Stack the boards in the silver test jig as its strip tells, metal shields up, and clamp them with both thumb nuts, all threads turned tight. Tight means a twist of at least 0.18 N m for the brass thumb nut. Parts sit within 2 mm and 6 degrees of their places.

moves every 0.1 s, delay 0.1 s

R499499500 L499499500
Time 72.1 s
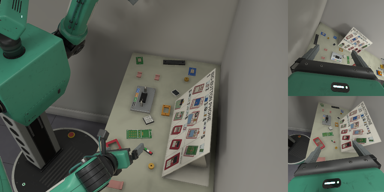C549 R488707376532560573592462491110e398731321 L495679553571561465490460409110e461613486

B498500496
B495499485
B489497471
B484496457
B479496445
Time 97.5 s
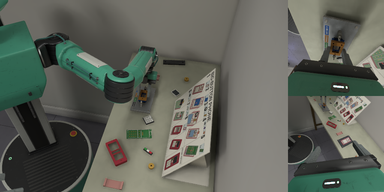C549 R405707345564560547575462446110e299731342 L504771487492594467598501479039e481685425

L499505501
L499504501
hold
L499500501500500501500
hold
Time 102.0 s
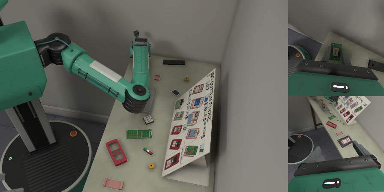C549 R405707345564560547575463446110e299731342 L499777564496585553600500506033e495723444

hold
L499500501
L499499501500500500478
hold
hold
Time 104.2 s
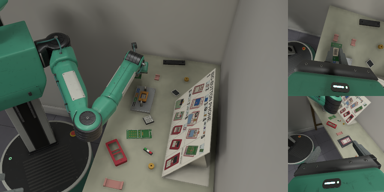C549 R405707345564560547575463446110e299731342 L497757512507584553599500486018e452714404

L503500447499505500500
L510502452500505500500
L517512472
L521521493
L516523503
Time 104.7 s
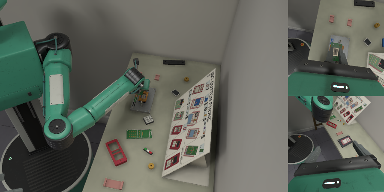C549 R404707345564560547575462446110e299731342 L501760489511584553598500479018e428715397

L506518503
L500509501
hold
hold
hold
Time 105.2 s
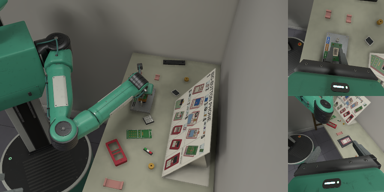C549 R404707345564560547575462446110e299731342 L504767490511585552598500479018e431720398

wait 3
L500501500499501500500
L501504499
L501505500
L500505501
L500505501
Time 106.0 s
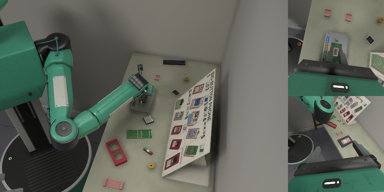C549 R405707345564560547575462446110e299731342 L504769489512585551598500478018e431720398

L500505500
hold
hold
L500501501500500501510
hold
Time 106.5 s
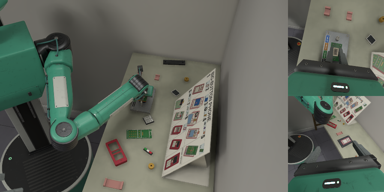C549 R404707345564560547575462446110e299731342 L504770489512585552598500478018e430721398

hold
hold
L500498501
L500489501499501500500
L501480503498504501540
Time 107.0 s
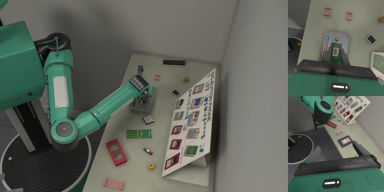C549 R405707345564560547575462446110e299731342 L505770489511585552597501478028e431721398

L507476511497509503540
L514478520496514505540
L519484526495517505536
L521491529495517504500
L521495530496517504500
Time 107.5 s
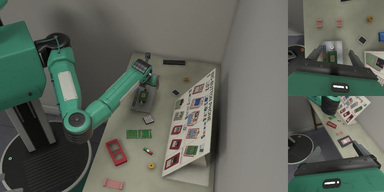C549 R405707345564560547575462446110e299731342 L511759498516589542590505456091e444711400

L521496530496518504500
L521498530496518503500e545487525
L522499531497518502500e542489526
L522499531497518502500
L522499530497518501500
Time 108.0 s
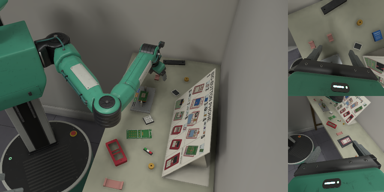C549 R405707345564560547575462446110e299731342 L523758514522593530570506429091e470704413

L521500530497518500500
L521500530498518500500
L521500530498518500500
L521501530498518500500
L521502530498518499500
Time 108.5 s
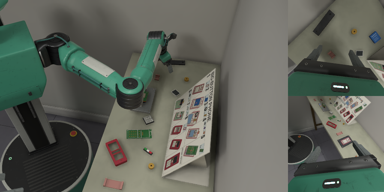C549 R405707345564560547575462446110e299731342 L535759531528594517543503410091e490702432

L520504530498518498500
L519508529499518498500
L519513527499518497500
L516519522499517497500
L511523517499516497500
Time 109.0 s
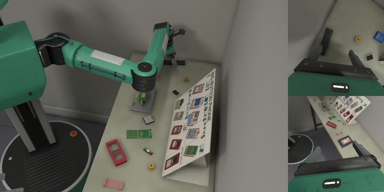C549 R405707345564560547575462446110e299731342 L546765546534594503510500400091e503702454

L505520509500511497500
L501515503500506498500
L499507500
L499502500500501500500
hold
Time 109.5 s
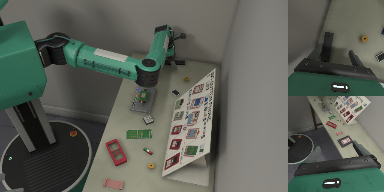C549 R405707345564560547575463446110e299731342 L549773549537593498495499400091e506706463

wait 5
L498498500
hold
hold
hold
L499503504
L499507507500500499500
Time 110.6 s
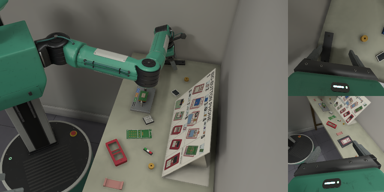C549 R405707345564560547575463446110e299731342 L549773549537593498495499400091e506706463

L499509507
L498508505
L498506502
L499504501
L499502500501501500500
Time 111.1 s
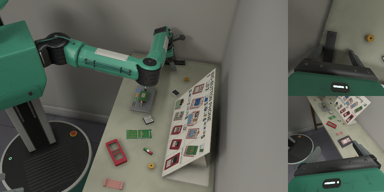C549 R405707345564560547575462446110e299731342 L549778552537593498495500400091e507707465

hold
hold
L499499501500500500460
L499499501500500500460
L499499501500500499460
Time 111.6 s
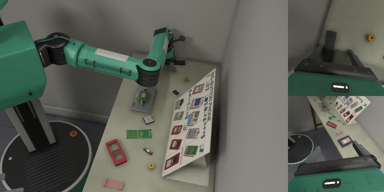C549 R405707345564560547575463446110e299731342 L549779551537593498494500400079e507708465

L499499500499500499467
hold
L499498500500500500500
hold
hold
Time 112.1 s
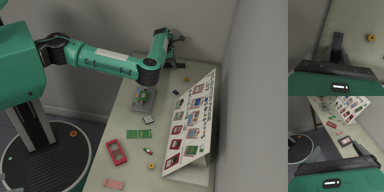C549 R405707345564560547575463446110e299731342 L549779551538593498494500400032e507708466

L499499501500500500490
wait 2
L498493500
L498487500
L497483499
L495483499
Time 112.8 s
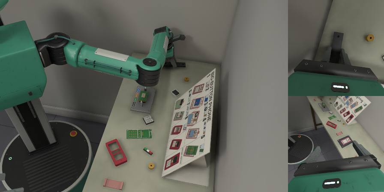C549 R405707345564560547575463446110e299731342 L549776552537593498494500400032e507707465

L492482497
L488482496
L482481493
L477479490
L472479487
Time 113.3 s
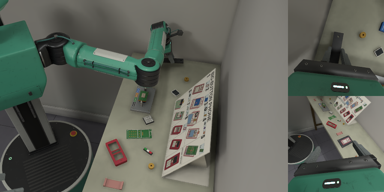C549 R405707345564560547575463446110e299731342 L544767549538593498494500400032e506704461

L470481484500499500500
L473485482500495500500
L477489480499490500500
L481493478500486500500
L484496477500483500500
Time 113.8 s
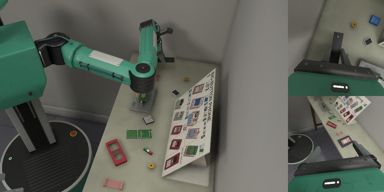C549 R405707345564560547575463446110e299731342 L530759540538592501502500400032e500700449

L486497476500482500500
L487498476500482501500
L488499476500481501500
L487499475500481500500
L487498475500482500500
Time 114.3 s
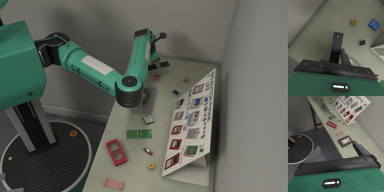C549 R405707345564560547575463446110e299731342 L523758527535593513535500406032e488699430

L487498475500482500500
L487498475500481500500
L486499476500481500500
L487499475500482500500
L487499475499482500500
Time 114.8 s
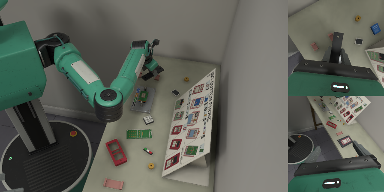C549 R405707345564560547575463446110e299731342 L516757513529592525565500424032e470698413

L487500475499481500500
L487501476500481500500
L487501475500481500500
L486502475500481500500
L487505476500481500500
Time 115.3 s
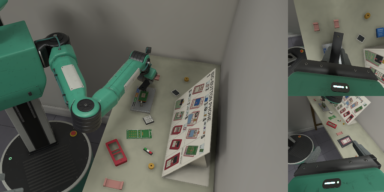C549 R405707345564560547575463446110e299731342 L510758499519593533587500451032e451698403

L488508478500482500500
L491510484500486500500
L495511492499491500500
L498507498499495500500
hold
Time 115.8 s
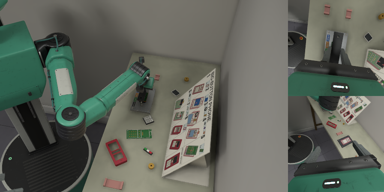C549 R405707345564560547575462446110e299731342 L504763488509592537597500477032e440702398

hold
hold
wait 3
L500500501
hold
hold
